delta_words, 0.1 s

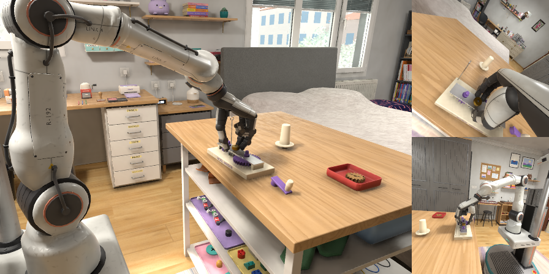R 94 328 904, 0 100 -1, 88 0 47, 34, tips 21 40 176, 35 96 179, 9 96 179, -14 57 94, -30 55 84. Base. Camera 393, 0 32 95, 100 0 0

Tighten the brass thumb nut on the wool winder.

R right 4 down 1 near 14 tipaway 0 close 5t500500500i499496500m499493498r500500500l501500499 B500500500
